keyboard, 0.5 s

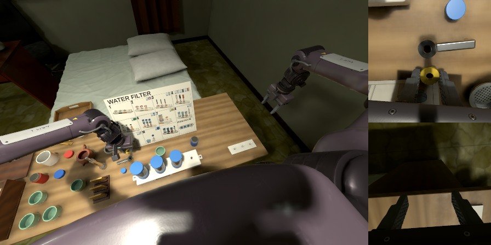R 470 552 461, 0 100 0, 32 0 -95, 66. L -304 664 247, 0 100 1, -98 0 -18, 29. Base. Camera 1481, 0 84 54, 100 0 0

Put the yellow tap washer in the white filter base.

L> d71 r53 w2 e15 x4
